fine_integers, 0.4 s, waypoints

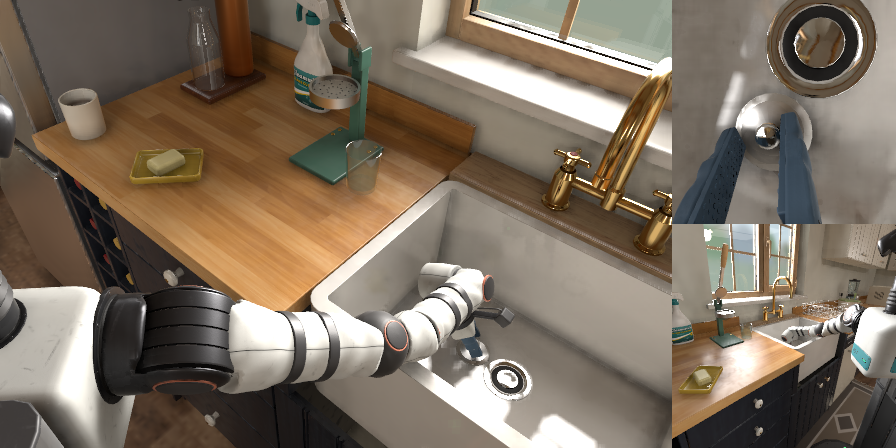R 326 -599 726, -8 -45 -89, -99 17 0, 36. Camera -268 -263 1618, 74 -7 -67, -7 -100 2
32647,-59908,72639,17698,-20959,4326,3556

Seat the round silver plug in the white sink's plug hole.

32916,-59951,72663,17658,-21094,4398,0
